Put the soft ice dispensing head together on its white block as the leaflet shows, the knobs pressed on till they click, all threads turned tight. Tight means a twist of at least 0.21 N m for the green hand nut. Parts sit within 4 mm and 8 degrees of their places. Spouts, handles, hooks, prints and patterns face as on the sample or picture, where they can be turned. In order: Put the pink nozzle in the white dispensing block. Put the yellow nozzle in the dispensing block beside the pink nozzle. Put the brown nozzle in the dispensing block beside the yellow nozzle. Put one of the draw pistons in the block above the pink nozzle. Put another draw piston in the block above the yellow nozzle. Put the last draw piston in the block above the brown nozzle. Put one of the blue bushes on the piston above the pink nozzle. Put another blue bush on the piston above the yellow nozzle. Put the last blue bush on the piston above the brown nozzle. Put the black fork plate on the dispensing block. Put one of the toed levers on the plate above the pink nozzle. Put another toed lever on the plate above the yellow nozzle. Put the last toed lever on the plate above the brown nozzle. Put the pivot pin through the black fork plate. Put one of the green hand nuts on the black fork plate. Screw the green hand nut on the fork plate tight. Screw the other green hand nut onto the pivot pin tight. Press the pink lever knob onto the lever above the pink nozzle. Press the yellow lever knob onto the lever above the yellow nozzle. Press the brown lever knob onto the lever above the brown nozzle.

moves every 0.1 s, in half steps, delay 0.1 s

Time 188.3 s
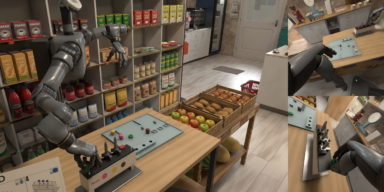C523 R446649423499600500599501515019t517528624i525565624m506562624r486543556e383605495 L453597614467593482420482557096t517513622i529394623m506393625r482393621e430559724

R500510500
R500510500
R500510502
R500510502
R500510500
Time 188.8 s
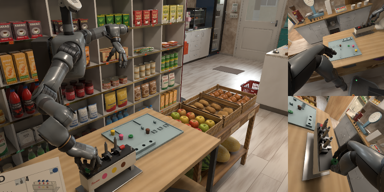C523 R446652423499600500599501515019t517528624i525564624m506562624r486543556e384606495 L453597614467593482420482557096t517513622i529394623m506393625r482393621e430559724

R500510500
R500508502
R500504502
R500500500
R500500502
hold
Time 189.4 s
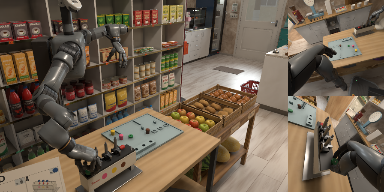C523 R446653423499600500599501515019t516528624i525564624m506562624r486543556e384606495 L453597614467593482420482557096t517513622i529394623m506393625r482393621e430559724

hold
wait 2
R500500502500508500500t502518495
R500500502502546500500t501509498i500496499m500496498
R500500502502588500500t500501500i500499500m500499500
R498500502500608500500i500499500e448558560
